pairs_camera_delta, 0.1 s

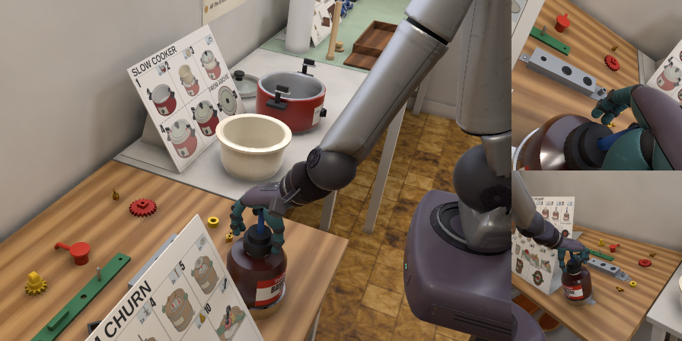R 3 125 954, -8 82 56, -80 -39 46, 69, tips 15 4 124, 23 88 125, 6 89 125, -10 40 66, -21 39 59. Base. Camera 795, 7 -82 -56

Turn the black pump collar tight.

position x=+3 y=+1 z=-1 rotation rx=+1.2 ry=-17.9 rz=-12.7 grip=-1 thumb thumb_x=+0 thumb_y=+0 thumb_z=+0 index index_x=+0 index_y=+0 index_z=+0 middle middle_x=+0 middle_y=+1 middle_z=+0 ring ring_x=+0 ring_y=+0 ring_z=+0 little little_x=+0 little_y=+0 little_z=+0 | base forward=+0 left=+0 turn_left=+0.0
